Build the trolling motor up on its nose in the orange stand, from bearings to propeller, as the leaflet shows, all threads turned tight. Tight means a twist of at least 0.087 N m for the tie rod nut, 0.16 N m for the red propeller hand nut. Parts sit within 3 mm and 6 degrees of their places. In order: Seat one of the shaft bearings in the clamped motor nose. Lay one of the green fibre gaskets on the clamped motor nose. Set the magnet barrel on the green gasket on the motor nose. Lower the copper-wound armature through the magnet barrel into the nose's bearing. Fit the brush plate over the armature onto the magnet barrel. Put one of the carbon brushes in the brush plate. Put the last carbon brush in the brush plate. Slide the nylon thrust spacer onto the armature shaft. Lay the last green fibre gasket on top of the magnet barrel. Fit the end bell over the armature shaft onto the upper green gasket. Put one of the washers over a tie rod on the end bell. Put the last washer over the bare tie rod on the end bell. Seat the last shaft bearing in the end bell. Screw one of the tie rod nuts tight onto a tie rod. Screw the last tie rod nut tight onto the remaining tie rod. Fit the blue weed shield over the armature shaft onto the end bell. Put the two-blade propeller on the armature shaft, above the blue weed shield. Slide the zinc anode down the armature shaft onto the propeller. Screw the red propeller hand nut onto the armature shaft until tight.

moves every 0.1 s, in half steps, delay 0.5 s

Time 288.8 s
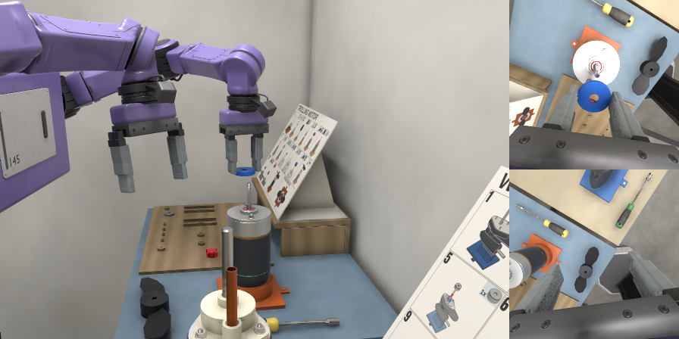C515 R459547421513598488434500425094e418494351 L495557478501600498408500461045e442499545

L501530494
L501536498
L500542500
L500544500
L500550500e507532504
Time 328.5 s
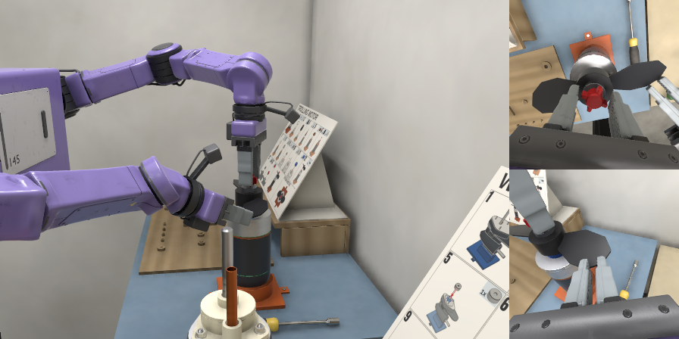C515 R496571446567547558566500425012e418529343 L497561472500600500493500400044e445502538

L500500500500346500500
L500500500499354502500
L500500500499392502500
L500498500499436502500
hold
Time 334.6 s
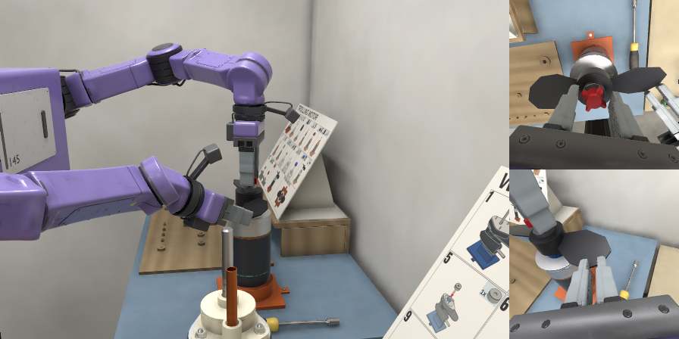C515 R496571446567547558566500425012e418529343 L497561472500600500503500400044e445502538

L498500499499354502500
L500500500500392500500
L500498500500436500500
hold
hold
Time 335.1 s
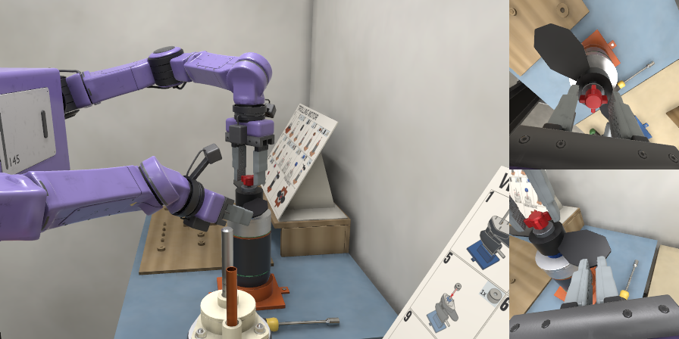C515 R496571446567547558566500425012e418529343 L497561472500600500582500443044e445504538

hold
L500500500500500500481
hold
hold
hold
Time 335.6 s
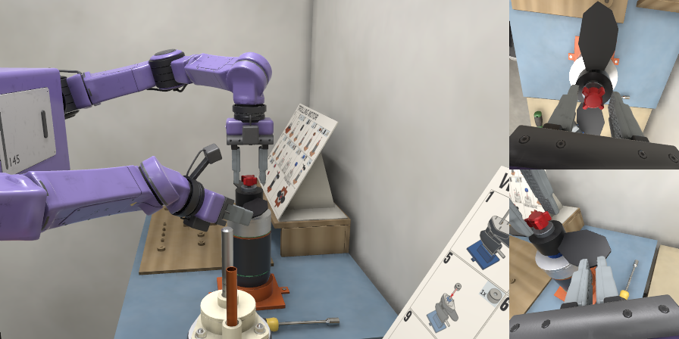C515 R496571446567547558566500425012e418529343 L497561472500600500600500508044e446505538

L500500500500508500500
L500500500500548500494
L500500500500592500500
L500500500500628500500
L500500500500646500500
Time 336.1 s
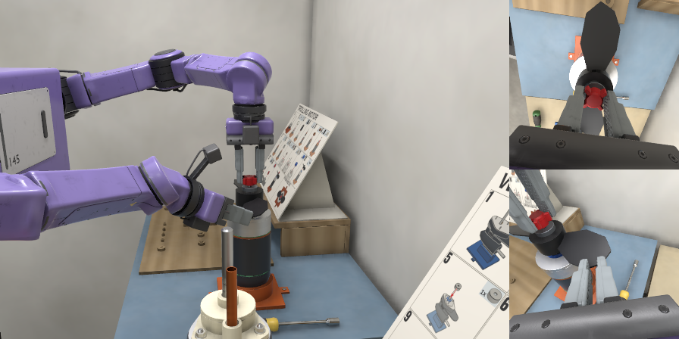C515 R496571446567547558566500425012e418529343 L497561472500600500600500509030e446505538

L500500500500652500500
L500500500500654500500
L500500500500654500500
L500500500500654500500
L500500500501654498500
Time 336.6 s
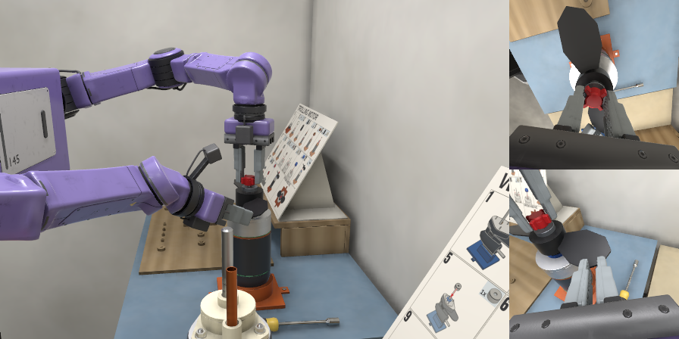C515 R496571446567547558566500425012e418529343 L497561472500600499589500453030e445504538

L500500500501654498500
L500500500501656498500
L502500501500656500500
L502500501500656500500
L502500501500654500500
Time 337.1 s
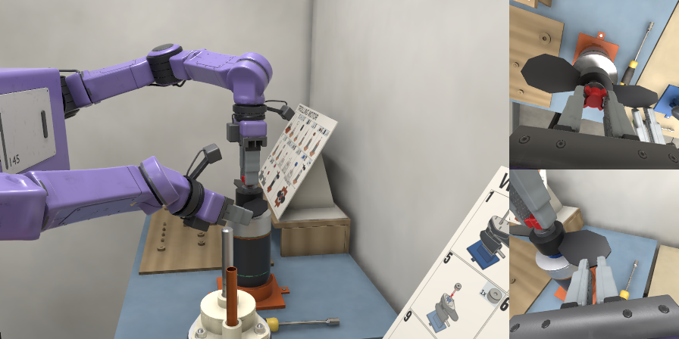C515 R496571446567547558566500425012e418529343 L497561472499600499505499400030e445502537

L500500500498654499500
L500500500498654499500
L500500500499654497500
L500500500501656498500
L500500500501656498500
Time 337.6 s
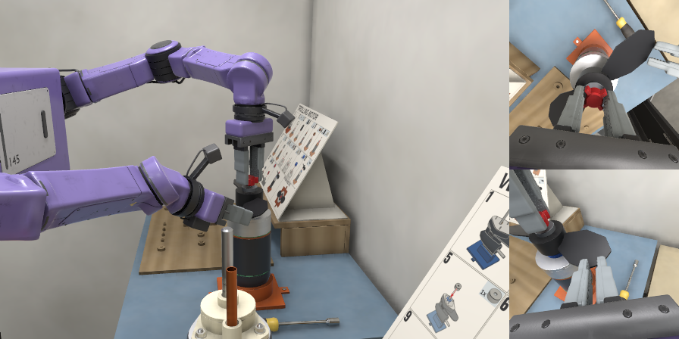C515 R496571446567547558566500425012e418529343 L497561472499600500422499438030e445500537

L501500498500654500500
L500500500500654500500
L500500500500646500500
L500500500498608499500
L500500500498564499500
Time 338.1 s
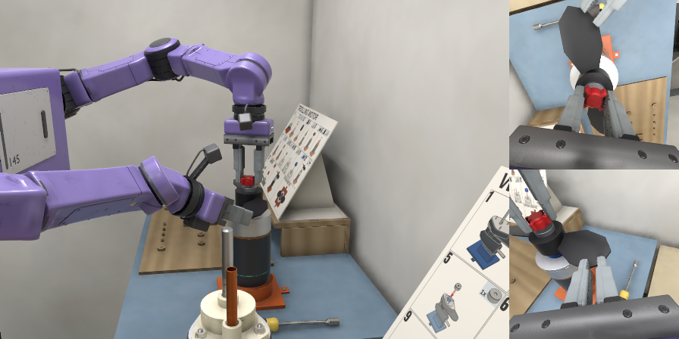C515 R496571446567547558566500425012e418529343 L497561472500600500407500536030e444499537

hold
hold
hold
hold
L500500500500454500514
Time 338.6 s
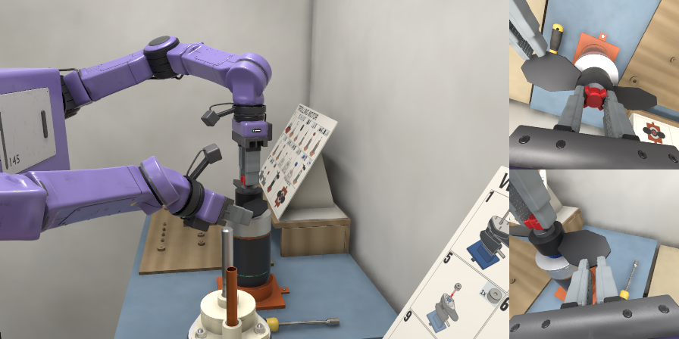C515 R496571446567547558566500425012e418529343 L497561472500600500476500597030e444498536

L500500500500406500500
L500500500500368500500
L500500500500352500500
L500500500500348500500
L500500500500346500500
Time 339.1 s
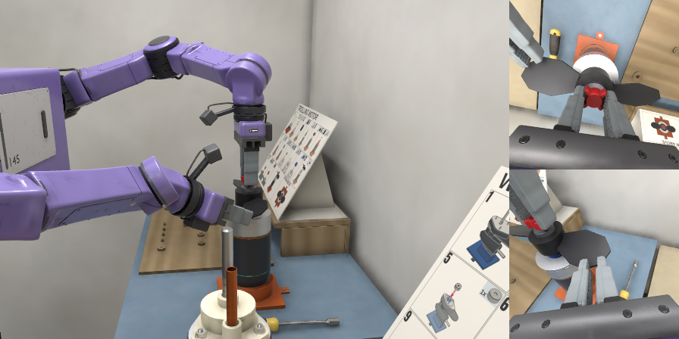C515 R496571446567547558566500425012e418529343 L497561472500600500477500597038e444498536

L500500500500346500500
L500500500500346500500
L500500500500346500500
L500500500500346500500e503516506
L500500500500346500500
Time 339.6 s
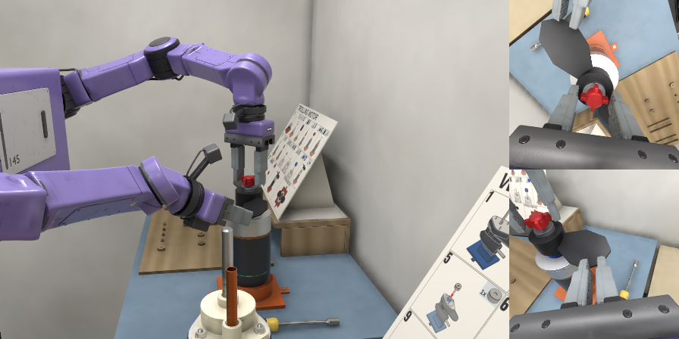C515 R496571446567547558566500425012e418529343 L497561472500600500412500547044e444498536

L500500500500344500500
L500500500500344500500
L500500500500346500500
L500500500500346500500
L500500500500346500500
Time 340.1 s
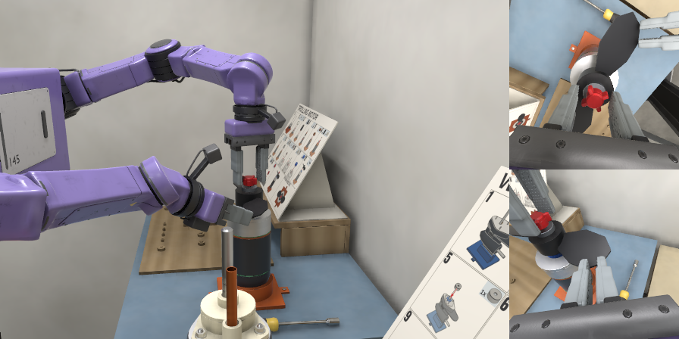C515 R496571446567547558566500425012e418529343 L497561472499600500421499439044e445501537

L498500499500346500500
L500500500500346500500
L500500500502346501500
L500500500500346500500
L500500500500346500500
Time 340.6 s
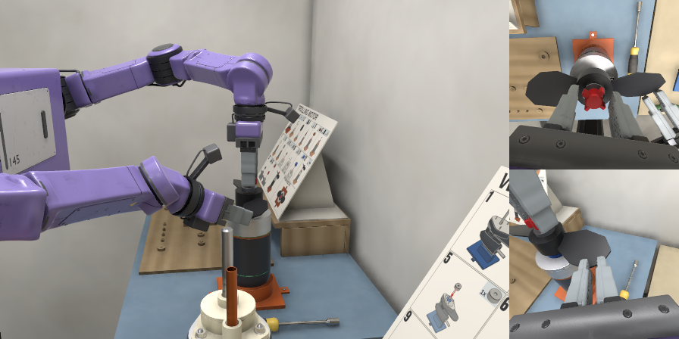C515 R496571446567547558566500425012e418529343 L497561472500600499513499401044e445503538

L498500499500352500500
L499500502500392500500
L500498500499436502500
hold
L500500500
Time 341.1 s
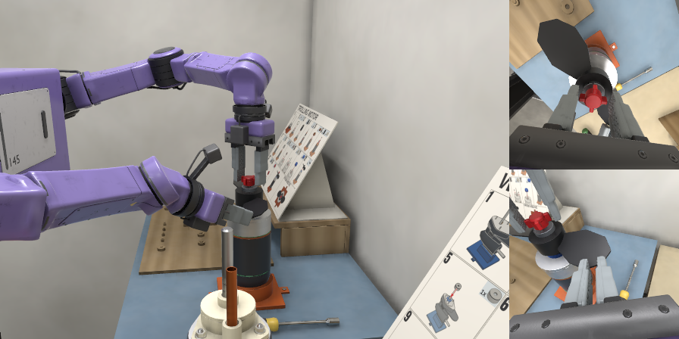C515 R496571446567547558566500425012e418529343 L497561472500600499592500461044e445505538

hold
L500500500500500500481
hold
hold
L500500500
